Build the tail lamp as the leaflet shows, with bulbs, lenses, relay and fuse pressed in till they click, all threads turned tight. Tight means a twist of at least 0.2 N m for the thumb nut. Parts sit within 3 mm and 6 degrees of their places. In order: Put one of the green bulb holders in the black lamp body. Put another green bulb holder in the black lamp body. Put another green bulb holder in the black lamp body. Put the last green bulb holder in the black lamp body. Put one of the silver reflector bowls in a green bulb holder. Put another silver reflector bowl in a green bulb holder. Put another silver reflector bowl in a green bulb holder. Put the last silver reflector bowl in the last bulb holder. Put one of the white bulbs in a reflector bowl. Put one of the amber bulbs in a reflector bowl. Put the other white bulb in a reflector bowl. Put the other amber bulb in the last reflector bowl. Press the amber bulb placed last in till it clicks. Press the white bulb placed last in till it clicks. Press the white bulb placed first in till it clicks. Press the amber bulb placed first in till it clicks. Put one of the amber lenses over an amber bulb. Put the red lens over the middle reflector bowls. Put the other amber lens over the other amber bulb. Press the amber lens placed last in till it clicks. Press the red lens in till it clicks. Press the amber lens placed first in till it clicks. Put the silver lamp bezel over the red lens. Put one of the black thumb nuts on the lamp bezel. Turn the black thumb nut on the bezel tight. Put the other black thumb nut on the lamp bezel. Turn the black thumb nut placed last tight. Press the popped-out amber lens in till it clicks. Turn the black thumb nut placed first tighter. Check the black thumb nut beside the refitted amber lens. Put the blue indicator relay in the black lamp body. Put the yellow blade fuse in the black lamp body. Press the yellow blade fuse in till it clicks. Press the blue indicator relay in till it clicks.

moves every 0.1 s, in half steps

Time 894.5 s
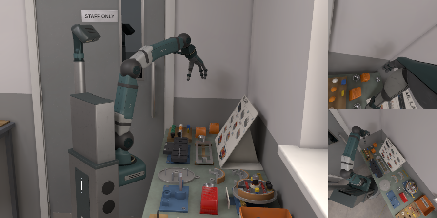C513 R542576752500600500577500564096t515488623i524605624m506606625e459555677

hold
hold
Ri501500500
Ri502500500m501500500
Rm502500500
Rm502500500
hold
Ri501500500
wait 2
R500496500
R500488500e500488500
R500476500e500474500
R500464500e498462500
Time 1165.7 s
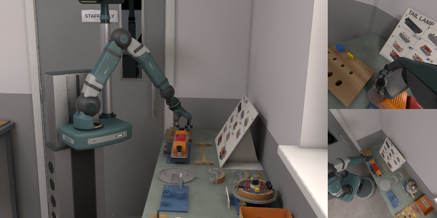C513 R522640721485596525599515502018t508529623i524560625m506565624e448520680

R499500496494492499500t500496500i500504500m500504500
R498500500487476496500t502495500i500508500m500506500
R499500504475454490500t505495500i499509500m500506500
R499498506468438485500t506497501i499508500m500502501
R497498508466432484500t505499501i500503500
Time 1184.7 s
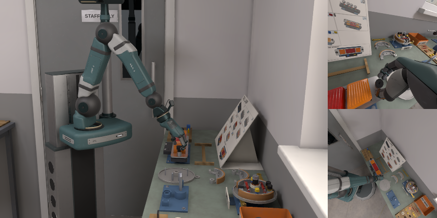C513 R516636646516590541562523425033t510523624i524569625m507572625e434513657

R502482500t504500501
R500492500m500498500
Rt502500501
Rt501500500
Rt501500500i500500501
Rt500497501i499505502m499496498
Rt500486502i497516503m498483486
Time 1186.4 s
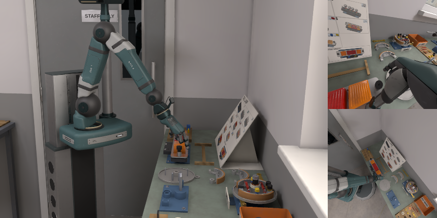C513 R516633647515590541563523426062t516495624i516600625m506543574e432513658

R503480521496488499500i500488501
R504484535492480499500t499511500i499489500
R508492548490472498500t499511500i499490500
R511496557488466498500t500513500i500490500
R510498561488464498500t500510500i500490500
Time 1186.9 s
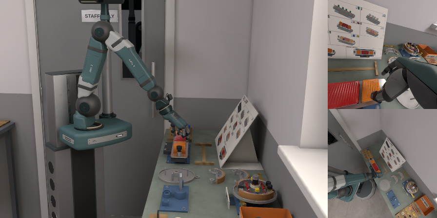C513 R517630657508593536579516440033t515515625i515583626m506543574e430512660

R509500564488464496500t500502500i500490500
R509500564488464496500t500501500i500495500
R509500564487464496500t500500499i500497499
R509500564487464496500t501512498i501488498m500500498
R509500566487464494500t500503499i500495499m500501500
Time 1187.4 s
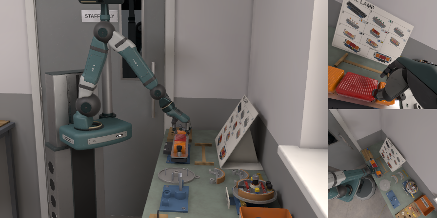C513 R520630672501597526594508468020t515522624i516570625m506543573e432512663

R509500566487464494500t501510498i501489498m500500498
R509500568487464494500t500496501i500505501m500500501
R509500568487464494500
R509500568487466492500i499507501
R507500566489466492500m500500501
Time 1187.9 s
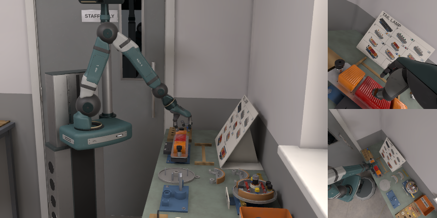C513 R522630688501599514600499499024t515520624i515574625m506544574e435513667

R507500568487466492500
R507500568487464492500
R507500570487464492500
R507500570488466490500
R507500570488466490500
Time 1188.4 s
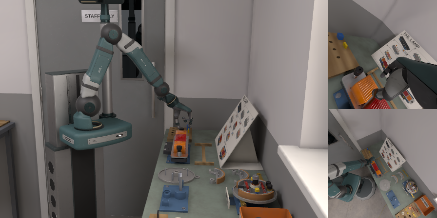C513 R525631705506600502595493531024t515520625i515574625m506543574e438515672

R505502570488466490500
R505502570488466490500
R507500570488466488500
R506500572488466488500
R504502572486466487500
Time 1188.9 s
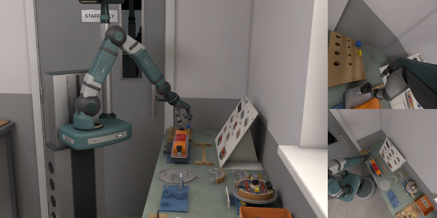C513 R527631722517598493580490560024t515520625i515574625m506543574e442517678

R504502572486466486500
R506500572488468486500
R506500574489468484500
R506502574487468484500
R504502576487468484500
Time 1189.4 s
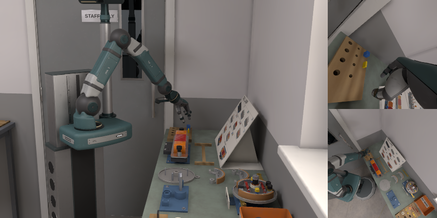C513 R529631741533594488557490582024t515520625i515574625m506543574e446521686

R504502576487468484500
R504502576487468482500
R506502576487468482500
R506502576487470482500
R505504578487470482500
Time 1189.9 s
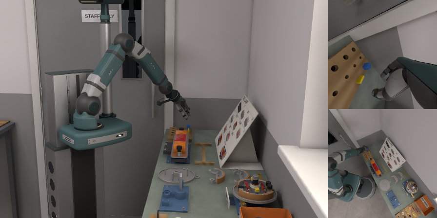C513 R532631760551585489530494595024t515520625i515574625m506543574e449526695

R505510578487470480500
R504524574489472480500
R503542565491476482500
R502550547492482487500
R500544526
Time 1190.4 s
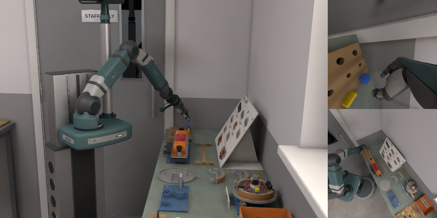C513 R534640776565576494509501600024t515520625i515574625m506543574e454535705

R498530510
R498512502500500498500
hold
hold
R500500500500500500500
hold
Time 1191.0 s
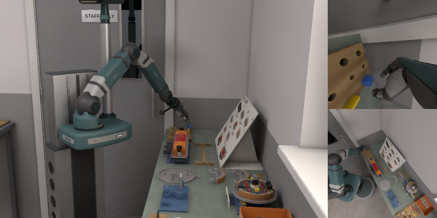C513 R534643776565576494508500600024t515520625i515574625m506543574e456538707

R500508500
R500516500
R500528500
R500536500
R500532500
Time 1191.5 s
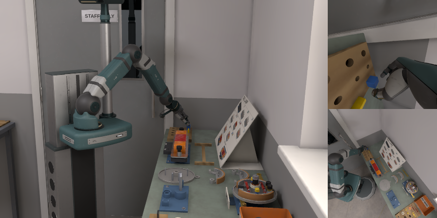C513 R534648777565576494508500600024t515520625i515574625m506543574e458541709

R500522500
R498512498
hold
hold
hold
Rt500506500i500496500
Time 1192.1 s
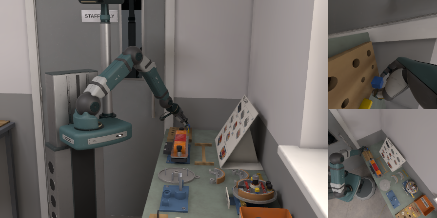C513 R534651776565576494508500600024t515520625i515574625m506543574e459542710

hold
Rt500506500i500496500
Rt500505500i500496500
Rt500505500i500496500
Rt500505500i500496500
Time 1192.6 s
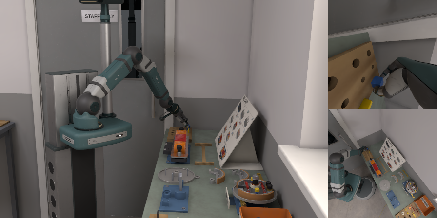C513 R534651776565576494508500600014t516528625i515569625m506543574e459542710

Rt500505500i500496500
Rt500502499i500497499
Rt501511497i502488497m500500498
Rt502520493i503480493m500500497
R500494500t502524491i503477492m500500497
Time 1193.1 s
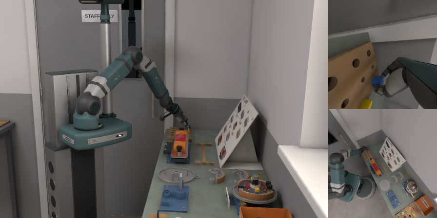C513 R534651776565576494508500600010t516530624i516566625m506544573e459542710

R500482500m500500497
R500468500i504477492m500500497
R498460498i504477492m500500497
R488454490m500500497
R474446475
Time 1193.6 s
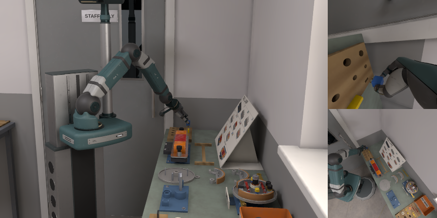C513 R533643776565576494508500600009t516531624i516566625m506544568e456537707

R456442458m500500497
R443438444
R439442441500500500500m500500497
R443448444
R453458454
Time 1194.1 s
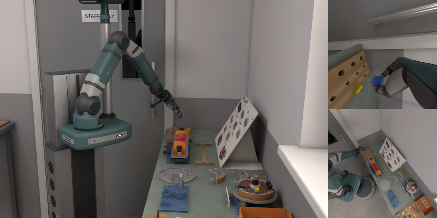C513 R519628763566575495508500600009t516531624i515566625m506544564e442522694

R467470468m500501498
R481482481
R493492491
hold
hold
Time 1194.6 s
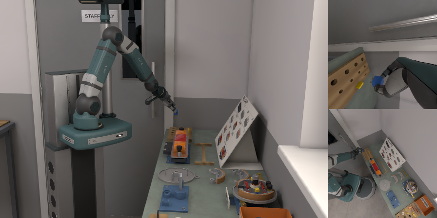C513 R515624758565576495508500600009t516531624i515566625m506545562e437518689

hold
B500500498
B500500491
B500500479
B500500466
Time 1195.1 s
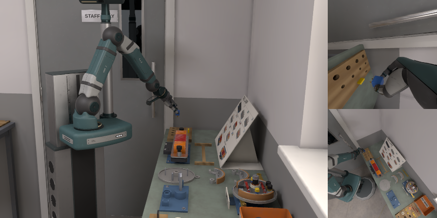C513 R518624754565576492512500599009t516531624i515566625m506545562e437518688

R500500498 B500500455
R500500498 B500500445
R500500498 B500500436
B500500429
R500498498 B500500424
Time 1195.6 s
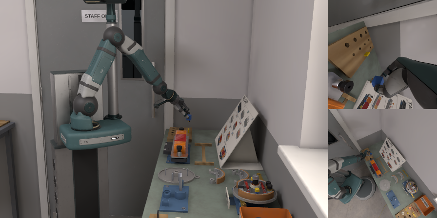C513 R532624726562576478534500594009t516531624i515566625m506545562e440518680

B500500421
B500500420
B500500420
B500500421
B500500425
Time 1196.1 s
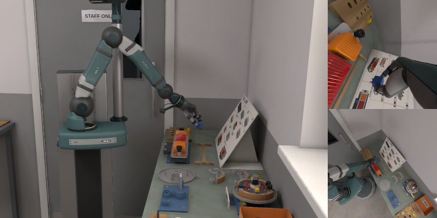C513 R542624686553576461559500581009t516531624i515566625m506545562e439518669

B500500432
B500500439
R500500500 B500500449
B500500459
R500500502 B500500470
